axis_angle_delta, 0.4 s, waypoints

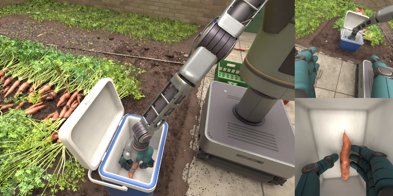R 529 -601 134, -2 -10 -99, 9 -99 10, 42, tips 0 -35 231, 37 38 235, 0 35 234, -37 37 234. L 644 15 683, 3 -81 -58, -95 -20 23, 202, tips 0 120 232, 37 -117 234, 0 -117 234, -37 -117 234. Camera 944 -427 1069, -71 -22 -67, -34 94 5

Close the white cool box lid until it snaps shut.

right position: -0.1 0.0 14.3; gripper: 4.5; thumb: 0.0 -0.3 0.1; index: 0.0 -0.1 -0.1; middle: 0.0 0.1 0.0; ring: 0.0 0.0 0.0
left position: 0.0 0.0 0.0
